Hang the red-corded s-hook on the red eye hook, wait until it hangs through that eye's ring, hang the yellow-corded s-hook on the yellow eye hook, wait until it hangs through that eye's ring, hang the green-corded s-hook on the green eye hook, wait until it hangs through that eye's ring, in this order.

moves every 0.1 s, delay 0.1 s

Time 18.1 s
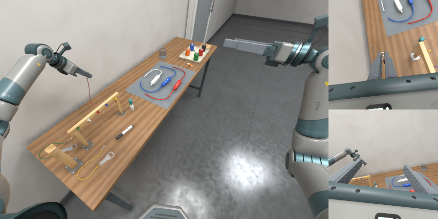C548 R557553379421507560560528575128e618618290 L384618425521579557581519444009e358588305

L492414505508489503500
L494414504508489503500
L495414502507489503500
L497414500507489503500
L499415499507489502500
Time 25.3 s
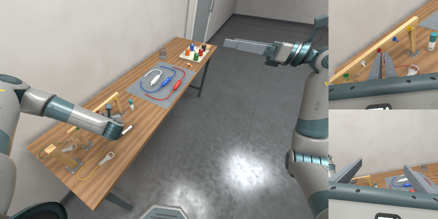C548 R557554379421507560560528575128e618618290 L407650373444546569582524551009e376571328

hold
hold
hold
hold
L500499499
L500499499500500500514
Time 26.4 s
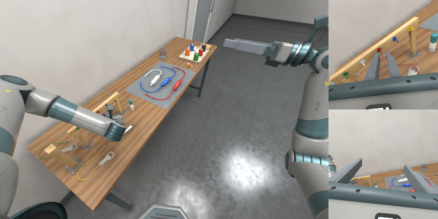C548 R557554379421507560560528575128e618618290 L408650373442544569581524553020e377572329

hold
hold
L500499498
L504496496
L508493493499500499500
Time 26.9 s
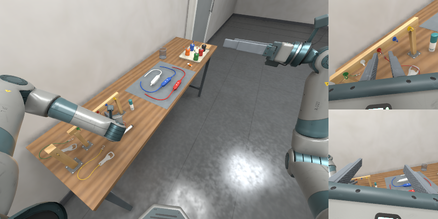C548 R557554379421507560560528575128e618618290 L408650373442544569581525553032e377572329

L515484490496500497500
L521475487493500494504
L523466486490500491500e494471501
L522462487487500489500
L517466489488500490500
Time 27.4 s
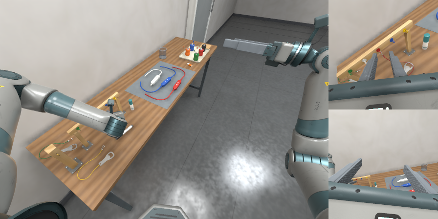C548 R557553379421507560560528575128e618618290 L414642369446553565583523551036e377568329

L512474492490500492500
L507484495
hold
L501496498
hold
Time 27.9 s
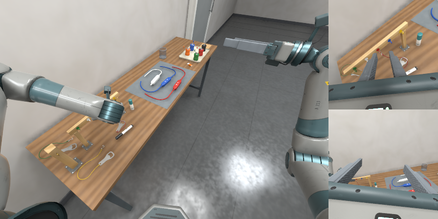C548 R557553379421507560560528575128e618618291 L418634367451564559585521548036e373558328

hold
hold
B499502502
B494509507
B488520514
B481530521
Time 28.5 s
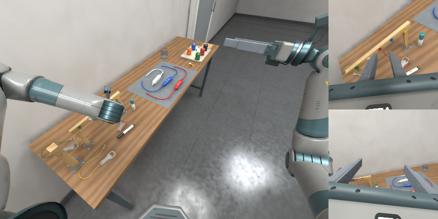C549 R557554379421507560560528575128e617618290 L418633367450564559585522548036e373558328

B475539528
B470546534
B466551538
B464554540
B463555541
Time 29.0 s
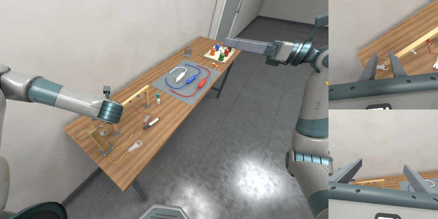C548 R557553378421507560560528575128e622618290 L418634366450564559585521549036e378558331

B464555541
B466552539
B469547536
B473541531
B478533525
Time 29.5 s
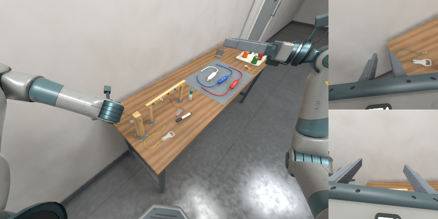C548 R557553379421507560560528575128e623618290 L419634367451564559585521548036e378558331

B485524517
B492513510
hold
hold
hold
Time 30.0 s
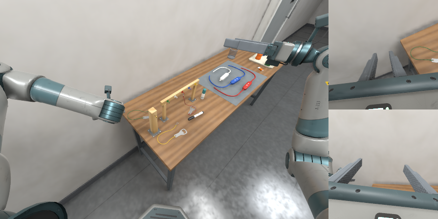C548 R558553379421507561560528575128e619618291 L419634368451564559585521548036e375558329

hold
hold
hold
hold
hold
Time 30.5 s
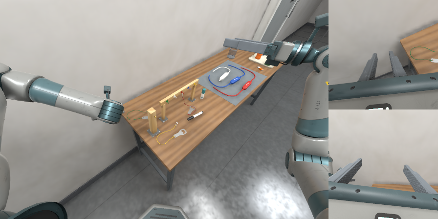C548 R557553379421507560560528575128e618618291 L418634367451564559585521548036e374558328

hold
hold
hold
hold
R498503498499501499497 L498498499500501498500
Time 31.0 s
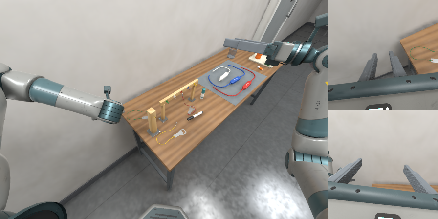C548 R557553379421507560560528575128e618618291 L418634367450564559585521548036e373558328

R497510498497501498489 L496496499499501495500
R493521497494502496500 L490492499497503490500
R489531496491504494487 L485487497496504485500
R484544495487506491500 L478481493495506479500
R480555494484508489484e501505493 L473476488494507474500e427480413
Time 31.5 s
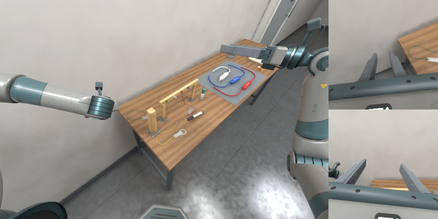C548 R554560378423515562563530571104e618619289 L415631367459571558588513545036e365555321

R479562494482510488500e498506495 L471472483493508471500e426482395
R479564494482511488500e494508498 L472470478493509469500e434492385
R479566494482513487484e491508500 L473468473493510467500e445506378
R479569495482514487500e486510503 L474465469494510465500
R478572494482515486484e480512505 L473462465494510465500
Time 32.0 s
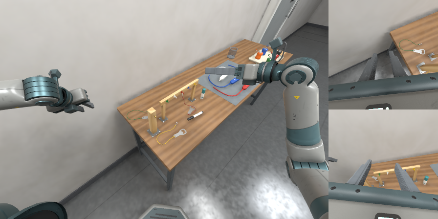C548 R547585377437541565577534554072e618621287 L404621360497586552592482536036e338550283

R477575494483517486500e473515508 L472460463495509465500
R476577493483518485485e466518509 L472460464496509468500
R476579494484520485500 L473462467497508472500
R475579493485521485489 L476466472498507478500
R475580493487522484500e466511513 L480472477498505484500
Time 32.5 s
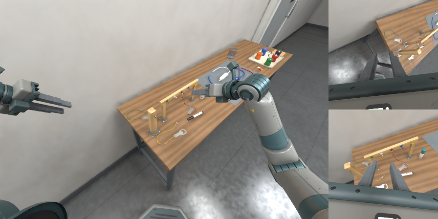C548 R537615376463566565593527526030e608628289 L393607347539581544580447528036e331561243

R475579493488522484500e478497520 L484478482498503490500
R475578495490522485500e487485527 L489484487
R476578497492520486500e487479532 L493489491
R476579501494517488500e484477534 L497493495
R475577505496513490500e480476535
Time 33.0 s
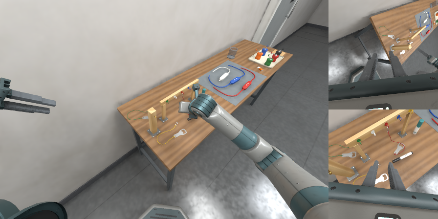C548 R527647375496580560599509494030e599628297 L387600341549577541574438527036e332565233

R475572509498510493500e478476534 L500498498
R478565512498506495500e478477531
R481554514499503498500e480478528
R485543513e483480523
R488530510e487484517
